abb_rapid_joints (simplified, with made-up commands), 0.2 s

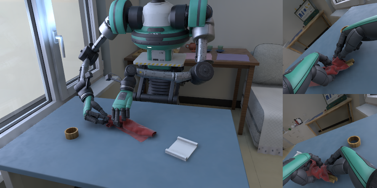R joints 9 46 -28 101 81 -28 35, 478 -127 35, 0 87 -49, 98 -11 -18, 0, tips 14 39 126, 24 48 125, 7 51 127, -10 43 56, -22 42 51. L joints 39 9 -64 94 1 -83 62, 460 -69 19, -1 1 -100, -100 5 1, 20, tips 15 -29 124, 24 -65 125, 6 -65 125, -10 -40 66, -21 -39 60. Torso joints 262. Base. Camera 1180 264 478, -88 -29 -39, -30 95 -3
T_ROB_R: MoveAbsJ [9.1,46.1,-27.9,100.5,80.7,-27.9,34.7], v10, fine, tool0;
T_ROB_R: g_MoveTo 0.0;
T_ROB_R: Set_thumb [14.4,39.2,125.8];
T_ROB_R: Set_index [24.3,48.0,125.0];
T_ROB_R: Set_middle [6.6,50.6,126.8];
T_ROB_R: Set_ring [-10.1,42.7,55.6];
T_ROB_R: Set_little [-22.0,41.7,50.6];
T_ROB_L: MoveAbsJ [38.9,9.2,-64.4,94.2,1.1,-83.2,61.9], v10, fine, tool0;
T_ROB_L: g_MoveTo 20.5;
T_ROB_L: Set_thumb [14.6,-29.3,124.3];
T_ROB_L: Set_index [23.8,-64.6,125.3];
T_ROB_L: Set_middle [6.3,-65.0,125.0];
T_ROB_L: Set_ring [-9.7,-40.3,65.7];
T_ROB_L: Set_little [-21.4,-38.9,59.7];
Set_torso [261.6];
Set_base [0.0,0.0,0.0];

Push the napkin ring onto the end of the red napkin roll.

T_ROB_R: MoveAbsJ [9.1,46.1,-27.9,100.6,80.6,-27.9,34.8], v10, fine, tool0;
T_ROB_R: Set_thumb [16.0,53.8,121.2];
T_ROB_R: Set_index [22.1,43.9,123.3];
T_ROB_R: Set_middle [5.3,43.1,123.2];
T_ROB_R: Set_ring [-10.6,42.3,56.0];
T_ROB_R: Set_little [-21.4,41.1,51.1];
T_ROB_L: MoveAbsJ [38.3,9.8,-63.8,95.0,1.6,-82.1,62.1], v20, fine, tool0;
T_ROB_L: g_MoveTo 27.4;
T_ROB_L: Set_thumb [14.6,-25.4,124.3];
T_ROB_L: Set_index [23.8,-68.4,125.3];
T_ROB_L: Set_middle [6.3,-68.8,125.0];
T_ROB_L: Set_ring [-9.7,-40.1,65.7];
T_ROB_L: Set_little [-20.8,-39.0,59.3];
Set_base [0.1,-0.1,0.0];
